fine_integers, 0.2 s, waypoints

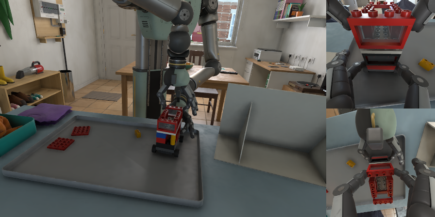R 456 -225 145, 2 1 -100, 74 68 2, 56, tips 0 -38 145, 23 78 145, 0 36 146, -23 77 145. L 452 -221 48, 62 -65 -44, -74 -66 -7, 58, tips 0 40 145, 23 -77 145, 0 -36 147, -23 -78 145. Base. Camera 984 -638 410, -76 52 -38, 54 84 6
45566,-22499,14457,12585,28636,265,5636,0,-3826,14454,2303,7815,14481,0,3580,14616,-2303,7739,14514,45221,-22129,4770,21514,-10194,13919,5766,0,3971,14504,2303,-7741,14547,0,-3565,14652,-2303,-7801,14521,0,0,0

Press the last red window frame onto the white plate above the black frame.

45477,-22370,14264,12578,28637,273,4193,0,-323,13350,2303,7779,14496,0,-1414,12416,-2303,7776,14559,45237,-22114,4681,21557,-10227,13974,4298,0,2088,14137,2303,-7812,14492,0,-750,13967,-2303,-7824,14493,-15,5,0
